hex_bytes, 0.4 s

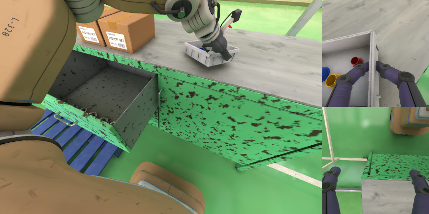R 544 16 -11, 0 100 0, -90 0 43, 126, tips 0 -74 146, 0 74 147. L 255 220 430, 70 64 33, 36 9 -93, 0, tips 0 4 145, 0 -10 146. Camera 281, 0 79 61, 100 0 0

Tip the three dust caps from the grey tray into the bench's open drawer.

8017FE8018008008000008008008008008008008637904FE8BE7FF870FFF800809817800800800
